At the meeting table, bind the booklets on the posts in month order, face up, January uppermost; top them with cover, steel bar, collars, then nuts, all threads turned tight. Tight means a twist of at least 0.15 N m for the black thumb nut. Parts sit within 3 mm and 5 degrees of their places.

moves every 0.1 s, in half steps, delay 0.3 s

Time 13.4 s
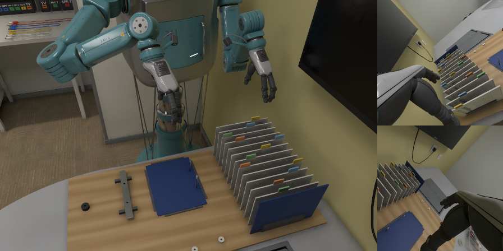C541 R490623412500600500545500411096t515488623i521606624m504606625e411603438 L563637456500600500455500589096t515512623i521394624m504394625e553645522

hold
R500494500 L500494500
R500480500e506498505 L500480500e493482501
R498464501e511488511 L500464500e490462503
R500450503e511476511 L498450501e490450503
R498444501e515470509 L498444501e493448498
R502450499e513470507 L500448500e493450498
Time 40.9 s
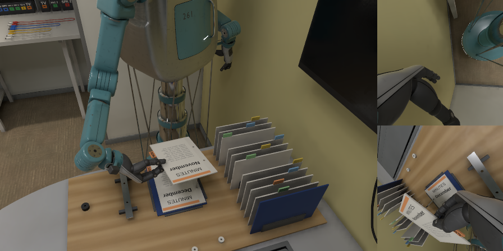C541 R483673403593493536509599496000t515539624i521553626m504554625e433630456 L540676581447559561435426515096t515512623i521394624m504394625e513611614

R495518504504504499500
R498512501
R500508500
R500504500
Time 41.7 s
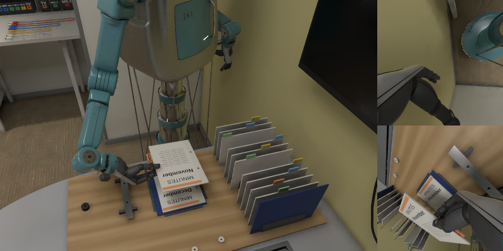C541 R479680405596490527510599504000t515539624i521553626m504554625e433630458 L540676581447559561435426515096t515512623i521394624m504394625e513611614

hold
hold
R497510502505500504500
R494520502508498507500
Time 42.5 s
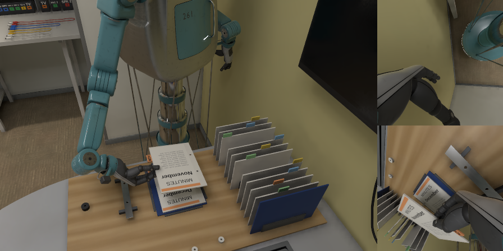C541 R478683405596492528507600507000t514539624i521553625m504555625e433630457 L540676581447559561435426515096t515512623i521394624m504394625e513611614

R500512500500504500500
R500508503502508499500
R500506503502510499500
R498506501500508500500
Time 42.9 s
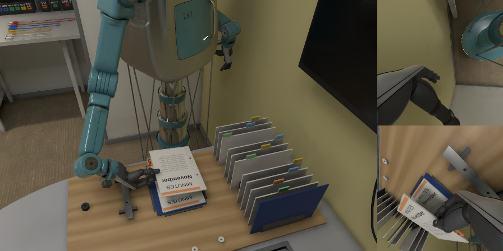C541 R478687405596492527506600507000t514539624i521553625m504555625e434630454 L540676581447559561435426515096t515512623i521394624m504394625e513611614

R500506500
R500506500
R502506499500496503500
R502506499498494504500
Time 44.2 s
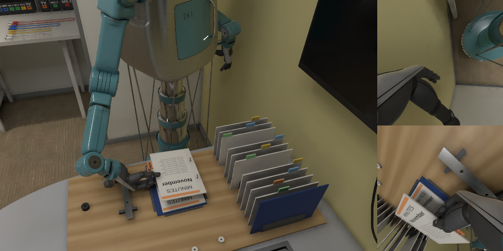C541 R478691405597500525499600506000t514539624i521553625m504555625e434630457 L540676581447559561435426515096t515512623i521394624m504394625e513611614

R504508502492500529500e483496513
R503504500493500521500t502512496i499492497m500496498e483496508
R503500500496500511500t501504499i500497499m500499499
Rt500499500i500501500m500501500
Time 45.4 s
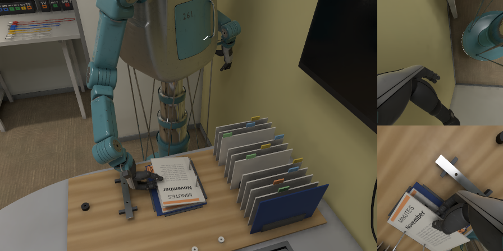C541 R479697405589539522461592496007t514536624i521558626m504559626e430630464 L540676581447559561435426515096t515512623i521394624m504394625e513611615

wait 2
R494500499499500511500
R488500497496500521500
R478500494493500523500
R474498490492498522500t500502500i500498500
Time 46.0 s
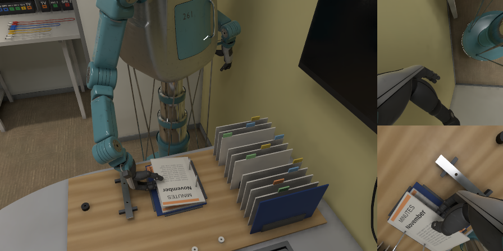C541 R479697405589539522461592496012t515534624i521560625m504561625e430630464 L540676581447559561435426515096t515512623i521394624m504394625e513611615

R488484484489492519500i500499500
R513468477487484515500t501507498i499496499m500497499
R550454474481472517500t501512496i499493497m500495498
R581444470476464518500t500499500i500501500m500501500
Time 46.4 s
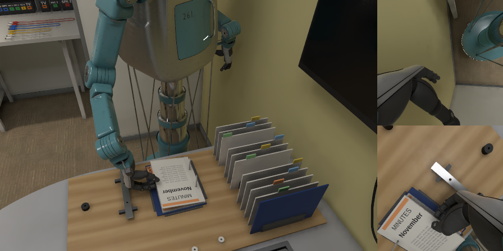C541 R475697404582553520448585492012t515534624i521560625m504561625e429630465 L540676581447559561435426515096t515512623i521394624m504394625e513611615

R595436472475460520500t500501500i500499500m500501500
R596436474472460519500t500505498i500497499m500499499
R594436475471460518500t501511497i500493498m500496499
R594436478471460518500t501509497
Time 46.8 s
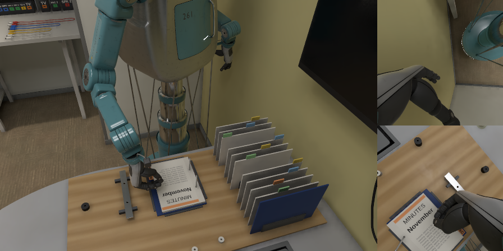C541 R483689399570566526441575470000t516542622i521555623m504558624e430629459 L540676581447559561435426515096t515512623i521394624m504394625e513611615

R595438479471462518500t500503499i500497499m500499500
R597440478471462518500t499490503i500504502m500502502
R597444478471462518500
R598448480471460518500i500503501e568478445
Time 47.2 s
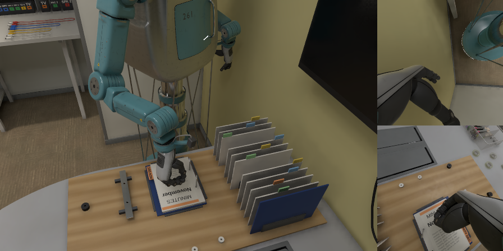C541 R500678395554579529444560443000t516545621i521555624m504557623e439629447 L540676581447559561435426515096t515512623i521394624m504394625e513611614

R599452484469460516500
R601458483469460516500
R603464486468460514500
R605470489467460516500
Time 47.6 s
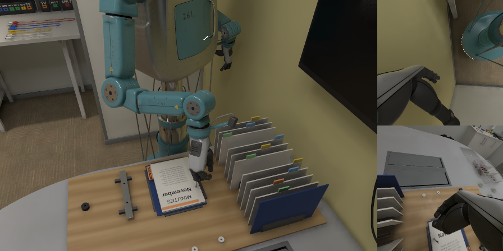C541 R522665390533592522459535416007t515536624i521558626m504558625e454626436 L540676581447559561435426515096t515512623i521394624m504394625e513611614

R604480493467458516500
R602486495465458514500
R597494498466458511500
R592502502467460510500
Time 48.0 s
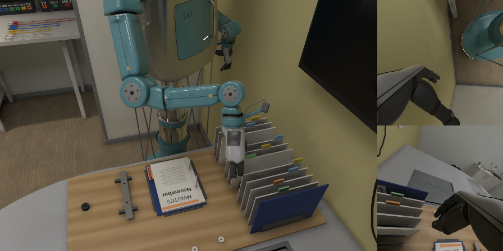C541 R543657386517598506483509402008t515535624i521558625m504558625e470621429 L540676581447559561435426515096t515512623i521394624m504394625e513611614

R578512506472466509500
R560520506476472506500
R534526504487484503500
R512526503494494499500
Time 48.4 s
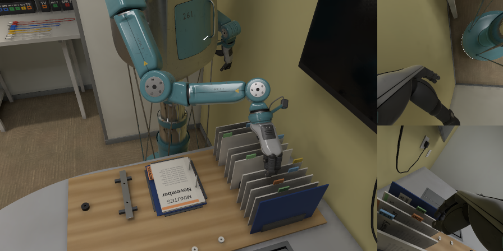C541 R564655384507599485514484402008t515535624i521558625m504558625e484615429 L540676581447559561435426515096t515512623i521394624m504394625e513611614

R501516502
hold
R499502498502500499500
hold
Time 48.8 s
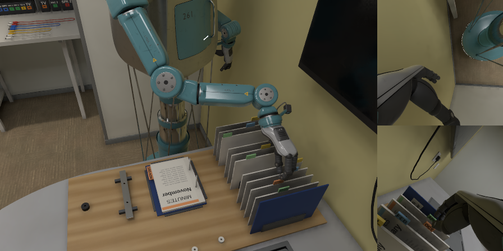C541 R572660385507597475527474407008t515535624i521558625m504558625e489614431 L540676581447559561435426515096t515512623i521394624m504394625e513611614

hold
hold
R498512501
R498524501
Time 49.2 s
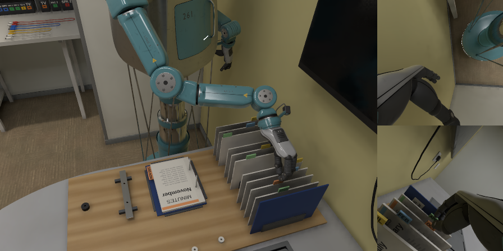C541 R572661385508597475527474407008t515535624i521558625m504558625e489614431 L540676581447559561435426515096t515512623i521394624m504394625e513611614

R500530503
R500530500e506498501
R500528500
R499522498t500503500i500498500m500497500
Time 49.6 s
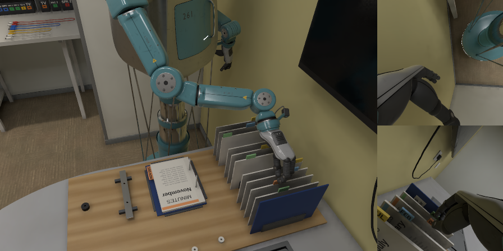C541 R572664385508597475527474407008t515535624i521558625m504558625e489615432 L540676581447559561435426515096t515512623i521394624m504394625e513611614

R502514499t500505500i500496500m500495500
Rt500505500i500496500m500495500
R502500499i500495500
R502498499t500501499i500497500m500499499
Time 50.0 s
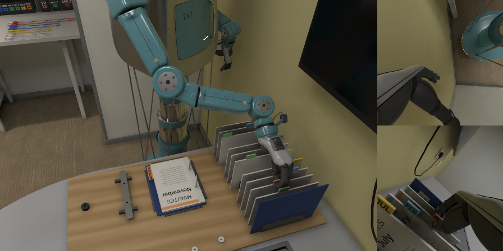C541 R572669385508597476527474407005t515536624i521557625m504557625e490615433 L540676581447559561435426515096t515512623i521394624m504394625e513611614

R502488499t501507497i500497498m500497498
R499476498503500500500t502514495i499494497m500496498
R499466496514500505500t502518494i499492496m500494498
R501464494526500508500
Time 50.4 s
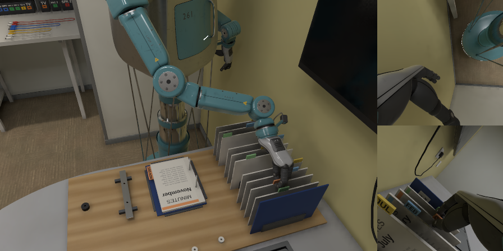C541 R572669385508597476527474407002t515537625i521554626m504554626e490615433 L540676581447559561435426515096t515512623i521394624m504394625e513611614

R502470493533500510500t502515494i499491496m500494497
R502480493533500510500
R503490498522500506500
hold
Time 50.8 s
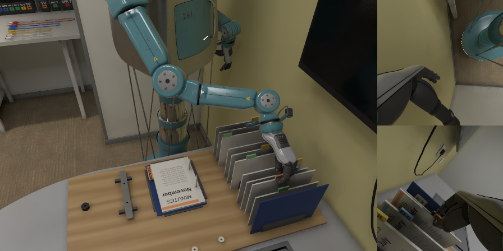C541 R572663384505599485528484405000t515540624i521554625m504554626e491612430 L540676581447559561435426515096t515512623i521394624m504394625e513611615

hold
R492478493504500499500
R481454485512500496500
R456432466521500491500
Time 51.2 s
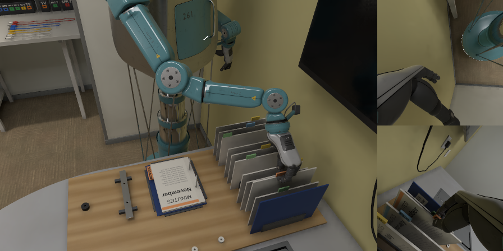C541 R572661384500600501528501404000t515539624i520553624m504553625e494608428 L541676581447559561435426515096t515512623i521394624m504394625e513611614

R435422452526500485500
R419418441528502481500
R412424439528506478500e421488450
R405434442530512477500
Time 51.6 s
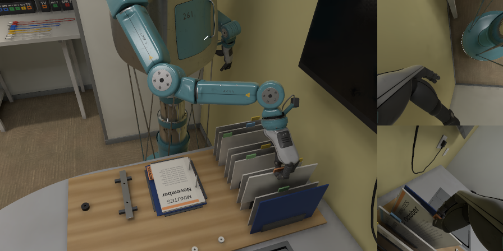C541 R566651380505599511528509405000t515539624i520554625m504553625e489608424 L541676581447559561435426515096t515512623i521394624m504394625e513611615

R398444447532516476500
R395464459534522476500
R394484474537526476500t501516494i500492497m501496498
R398510493541530478500
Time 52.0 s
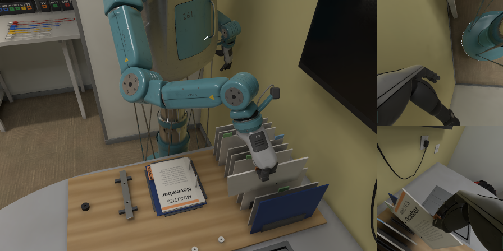C541 R548635369522593531526525407000t515539624i520554625m504553625e473606414 L540676581447559561435426515096t515512623i521394624m504394625e513611614

R403532509544530479500
R411552526547530482500
R417562536547528482500
R423568544545528483500
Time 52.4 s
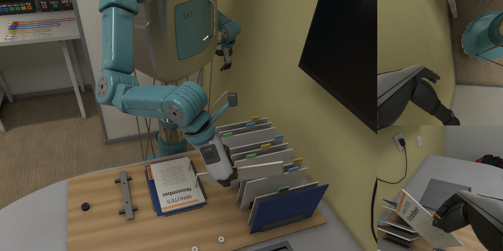C541 R527633365545576548514547413000t515539624i521554625m504553625e456609413 L540676581447559561435426515096t515512623i521394624m504394625e513611615

R425570550546526485500
R427572556548526483500
R428572558547526482500
R428570561547528482500
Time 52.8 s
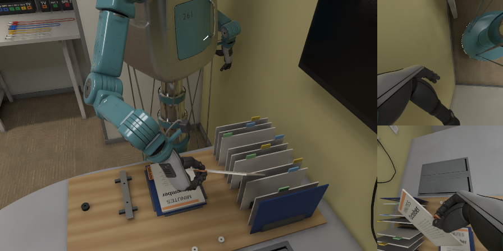C541 R511645373565551557505572430000t515539624i521554625m504553624e443617423 L540676581447559561435426515096t515512623i521394624m504394625e513611615

R429568565547528482500
R430566569547528482500
R433564570545528483500
R437556566542528485500
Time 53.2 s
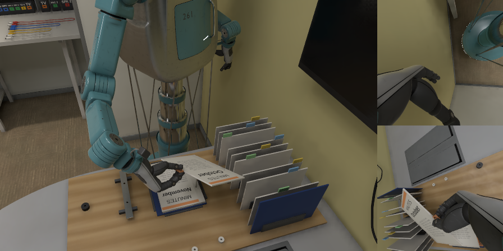C541 R496659385581521555505590458000t515539624i521554625m504553624e434624438 L540676581447559561435426515096t515512623i521394624m504394625e513611615

R445548563537526486500
R455540553530522490500
R465532543522518493500t500516494m500497499
R476526531516514495500
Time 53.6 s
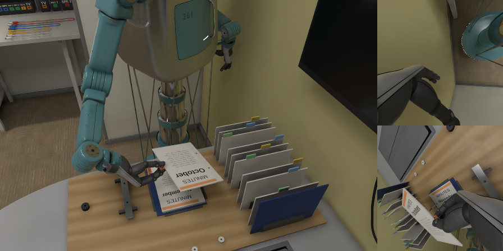C541 R482670399592496539511598486000t515539624i521554625m504553624e429628453 L540676581447559561435426515096t515512623i521394624m504394625e513611615

R484522522512510496500
R490518513507506499500
R495516506
R498512504502500499500
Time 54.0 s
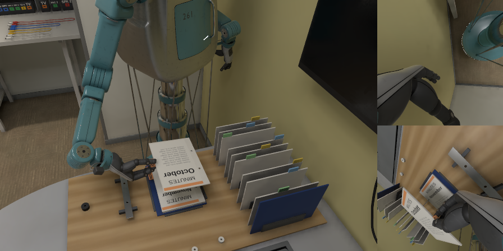C541 R476676407596485525515599500000t515539624i521554625m504553625e428629461 L540676581447559561435426515096t515512623i521394624m504394625e513611615

R500510500
R500504500
hold
hold
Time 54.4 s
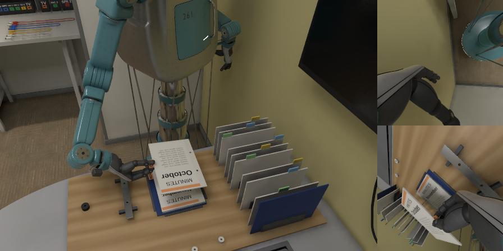C541 R475680408596484523516599503000t515539624i521554625m504553625e428629462 L540676581447559561435426515096t515512623i521394624m504394625e513611615

hold
hold
hold
hold
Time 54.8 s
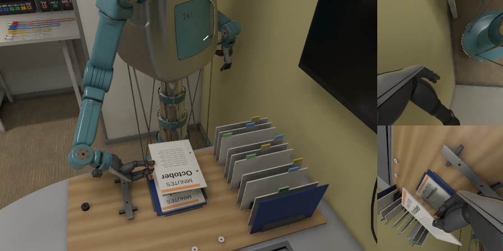C541 R475680408596484523516599502000t515539624i521554625m504553625e428629462 L540676581447559561435426515096t515512623i521394624m504394625e513611615

R500512503495504496500
R500524503489506493500
R500528503
R500524500
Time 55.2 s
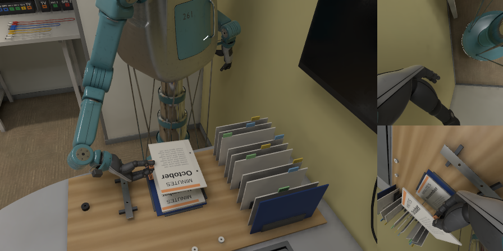C541 R475680408596484523516599502000t515539624i521554625m504553625e428629462 L540676581447559561435426515096t515512623i521394624m504394625e513611615

R502520499
R500516500
R500512500500498500500
R500508500500494500500
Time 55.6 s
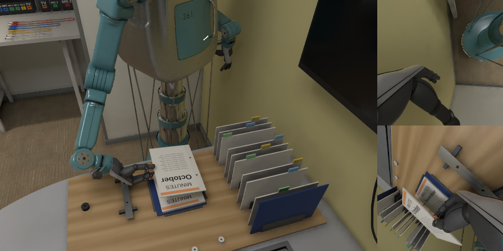C541 R475685409596482522519598497000t515539624i521554625m504553625e430630460 L540676581447559561435426515096t515512623i521394624m504394625e513611615

R500506497500492500500
R499504498500492500500
R500502500498494501500
R500502500498500504500
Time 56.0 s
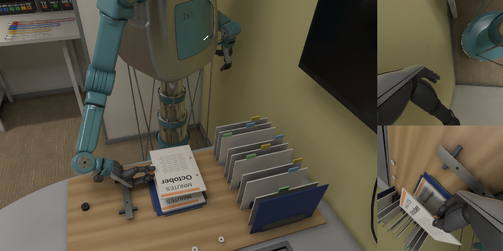C541 R475688409595482524519598498000t515539624i521554625m504553625e431629457 L540676581447559561435426515096t515512623i521394624m504394625e513611615

R501502502498504507500
R501502502499506506500
hold
hold
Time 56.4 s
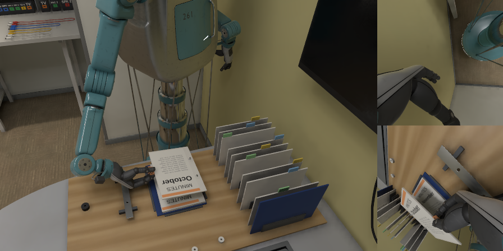C541 R475689409595485526517599497000t515539624i521554625m504553625e431629455 L540676581447559561435426515096t515512623i521394624m504394625e513611615

hold
R500504500497500510500
R500510500493500521500
R500514503492500529500
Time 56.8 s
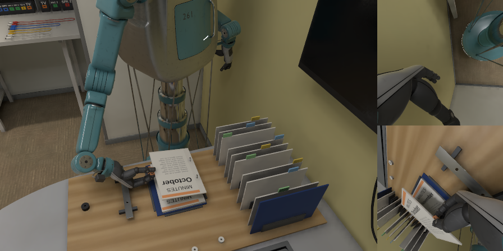C541 R475689409596487524515599497000t515539624i521554625m504553625e431629458 L540676581447559561435426515096t515512623i521394624m504394625e513611615

R500514503492500532500t500517494m500498500
R501514502490500533500
R502512499490500533500
R503510500490500533500m500496498e477490520
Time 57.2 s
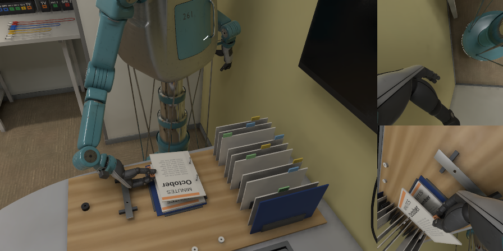C541 R475691409597500525502600493000t515539624i521554625m504553625e429630462 L540676581447559561435426515096t515512623i521394624m504394625e513611615

R503506500490500530500e475490517
R501504502492500526500
R501502502495500519500t500511496i500493498m500497499
Rt500504499i500497499m500499500
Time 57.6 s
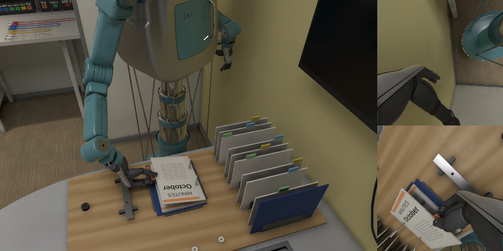C541 R475695409593528524475596485000t514540624i521554625m504554626e426629468 L541676581447559561435426515096t515512623i521394624m504394625e513611615

Rt500499500i500500499m500501500
R500500500t500498500i500501500
Rt500498500i500501500m500502500
Rt500498500i500502500m500503500
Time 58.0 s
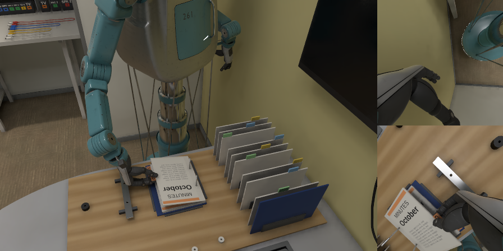C541 R475696409589539523465592482000t514540624i521556626m504555626e424628470 L540676581447559561435426515096t515512623i521394624m504394625e513611615

Rt500496500i500504500m500505500
Rt500496500i500505499m500504499
hold
Ri499502500
Rt501499500
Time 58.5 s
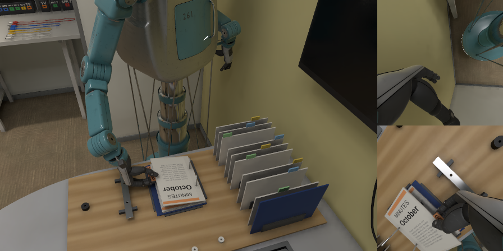C541 R475696409589539523465592482005t514537624i521558626m504558626e424628470 L540676581447559561435426515096t515512623i521394624m504394625e513611615

Ri500499500m500499500
hold
Ri501498500
hold
R500500500500500503500i500499500
R495500496496500511500
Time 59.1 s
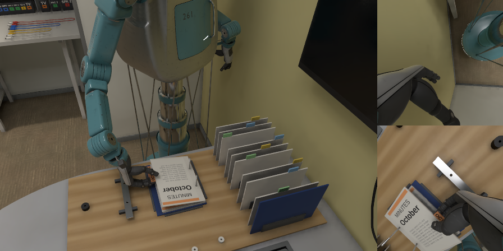C541 R475696409589539523465592482013t515534624i521562625m504561625e425628470 L540676581447559561435426515096t515512623i521394624m504394625e513611615

R488500497495500519500
R478500494494502522500i500499500
R473500491493500521500t500502500i500497500m500498500
R476492488491496515500i500499500m500499500
R491480489486492511500t501508498i500496499m500497499
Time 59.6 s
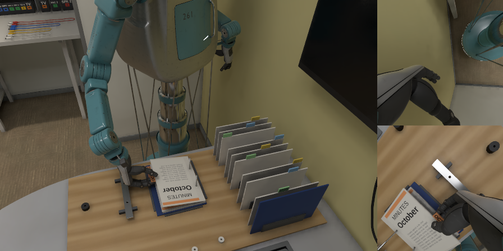C541 R474696409587544522460590481012t515534624i521562625m504560625e424628470 L540676581447559561435426515096t515512623i521394624m504394625e513611615

R531464491477480510500t501513496i499492497m501495498
R576450494471468512500t500499500i500499500m500499500
R600440499470462513500m500501501
R602436502470462513500t499493502
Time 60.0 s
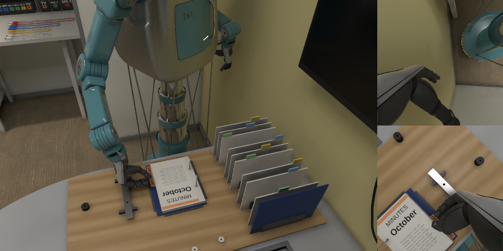C541 R469695406580557520449581473008t516537624i521559625m504559625e421627471 L540676581447559561435426515096t515512623i521394624m504394625e513611615

R599434504470462513500
R599432504470464513500
R600432506471464515500
R603434506472464516500
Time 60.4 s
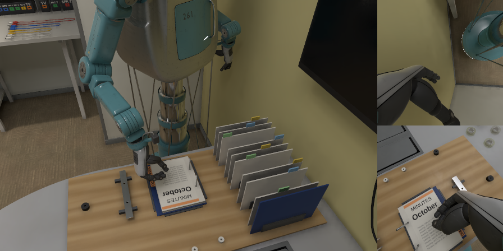C541 R484685406570567525451570448005t516537624i521558625m504558625e425628469 L541676581447559561435426515096t515512623i521394624m504394625e513611615

R603438506473464518500
R605440508473464518500
R607446511475464520500
R608454512476464521500
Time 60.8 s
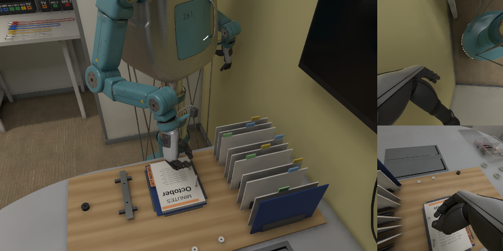C541 R508670407553581525464548420007t515536624i521558625m504558625e434631460 L540676581447559561435426515096t515512623i521394624m504394625e513611615

R611462516476464521500
R613468519476462521500e599480459
R614478526476462521500e597470455
R612488530474462522500e595464459
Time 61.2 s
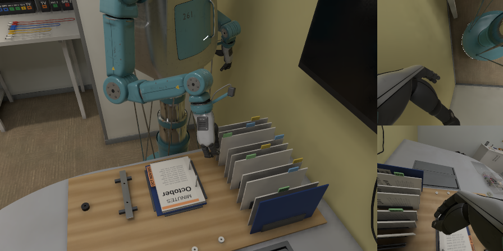C541 R529659409534592520481527406007t515536624i521558625m504558625e453632449 L540676581447559561435426515096t515512623i521394624m504394625e513611615

R607500534475464520500e591466480
R598508535478466517500
R580514534483470513500
R559520530486476508500
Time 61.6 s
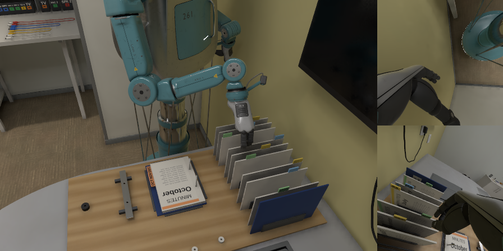C541 R552654414514599508505508400007t515536624i521558625m504558625e474626440 L540676581447559561435426515096t515512623i521394624m504394625e513611614

R532524518492486503500
R512524506
R503518500
R498508501500500500500
